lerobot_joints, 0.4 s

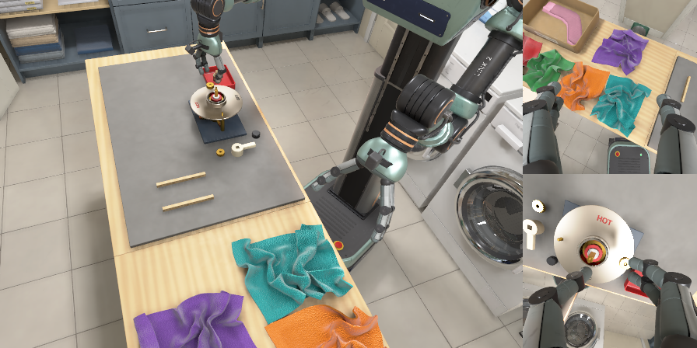R joints -2 46 107 46 -99 101, 405 -426 181, 0 0 -100, 2 -100 0, 49, tips 0 -33 145, 12 33 147, -12 33 147. L joints 24 0 113 0 -102 90, 603 238 349, 58 0 -82, 0 -100 0, 126, tips 0 75 145, 12 -74 147, -12 -74 147. Torso joints 861. Base. Camera 1025 380 933, -47 -41 -78, -72 69 7
{"right_j1.pos": -2.2, "right_j2.pos": 45.8, "right_j3.pos": 106.5, "right_j4.pos": 46.3, "right_j5.pos": -99.4, "right_j6.pos": 100.8, "right_grip.pos": 39, "right_thumb_x.pos": 0.0, "right_thumb_y.pos": -33.5, "right_thumb_z.pos": 145.3, "right_index_x.pos": 11.5, "right_index_y.pos": 33.2, "right_index_z.pos": 146.7, "right_middle_x.pos": -11.5, "right_middle_y.pos": 33.0, "right_middle_z.pos": 147.0, "left_j1.pos": 24.1, "left_j2.pos": 0.4, "left_j3.pos": 113.1, "left_j4.pos": 0.3, "left_j5.pos": -101.6, "left_j6.pos": 90.1, "left_grip.pos": 100, "left_thumb_x.pos": 0.0, "left_thumb_y.pos": 75.1, "left_thumb_z.pos": 145.4, "left_index_x.pos": 11.5, "left_index_y.pos": -74.1, "left_index_z.pos": 146.5, "left_middle_x.pos": -11.5, "left_middle_y.pos": -74.1, "left_middle_z.pos": 146.5, "t1.pos": 861.1, "forward.pos": 0.0, "left.pos": 0.0, "turn_left.pos": 0.0}

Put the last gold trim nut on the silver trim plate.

{"right_j1.pos": 6.0, "right_j2.pos": 28.6, "right_j3.pos": 103.8, "right_j4.pos": 29.9, "right_j5.pos": -108.1, "right_j6.pos": 49.4, "right_grip.pos": 40, "right_thumb_x.pos": 0.0, "right_thumb_y.pos": -33.6, "right_thumb_z.pos": 145.3, "right_index_x.pos": 11.5, "right_index_y.pos": 33.1, "right_index_z.pos": 146.7, "right_middle_x.pos": -11.5, "right_middle_y.pos": 33.1, "right_middle_z.pos": 146.9, "left_j1.pos": 24.1, "left_j2.pos": 0.4, "left_j3.pos": 113.1, "left_j4.pos": 0.3, "left_j5.pos": -101.6, "left_j6.pos": 90.1, "left_grip.pos": 100, "left_thumb_x.pos": 0.0, "left_thumb_y.pos": 75.2, "left_thumb_z.pos": 145.4, "left_index_x.pos": 11.5, "left_index_y.pos": -74.1, "left_index_z.pos": 146.5, "left_middle_x.pos": -11.5, "left_middle_y.pos": -74.1, "left_middle_z.pos": 146.5, "t1.pos": 861.2, "forward.pos": 0.0, "left.pos": 0.0, "turn_left.pos": 0.0}
